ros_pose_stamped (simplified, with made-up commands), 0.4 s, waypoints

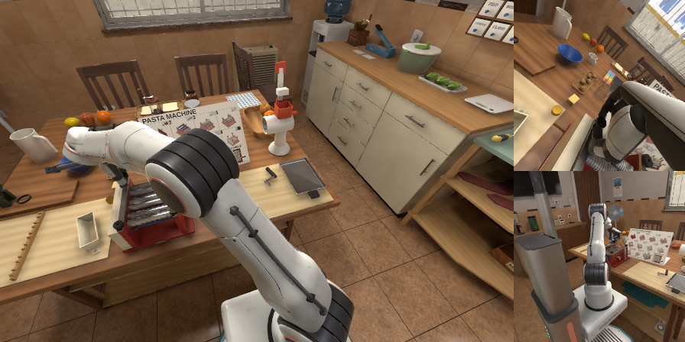R 676 441 136, 3 -2 -100, 99 10 3, 10, tips 25 45 155, 25 87 156, 9 64 89, -14 61 79, -31 59 73. Base. Head -18 46. Camera 19 134 725, 66 -21 -72, -30 -95 0
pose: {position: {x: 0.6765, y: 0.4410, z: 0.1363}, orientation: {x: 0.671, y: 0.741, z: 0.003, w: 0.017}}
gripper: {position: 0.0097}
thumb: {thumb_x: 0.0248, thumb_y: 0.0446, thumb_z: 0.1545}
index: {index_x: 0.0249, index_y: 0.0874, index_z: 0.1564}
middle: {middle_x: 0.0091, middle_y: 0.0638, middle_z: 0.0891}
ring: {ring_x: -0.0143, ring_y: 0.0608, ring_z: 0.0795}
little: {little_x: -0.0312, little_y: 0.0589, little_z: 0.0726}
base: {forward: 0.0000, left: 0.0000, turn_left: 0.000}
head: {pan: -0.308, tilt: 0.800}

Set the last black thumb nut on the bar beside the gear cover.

pose: {position: {x: 0.6768, y: 0.4410, z: 0.1361}, orientation: {x: 0.671, y: 0.741, z: 0.003, w: 0.017}}
gripper: {position: 0.0181}
thumb: {thumb_x: 0.0254, thumb_y: 0.0398, thumb_z: 0.1546}
index: {index_x: 0.0248, index_y: 0.0931, index_z: 0.1556}
middle: {middle_x: 0.0091, middle_y: 0.0633, middle_z: 0.0893}
ring: {ring_x: -0.0143, ring_y: 0.0603, ring_z: 0.0800}
little: {little_x: -0.0322, little_y: 0.0589, little_z: 0.0726}
head: {pan: -0.306, tilt: 0.801}
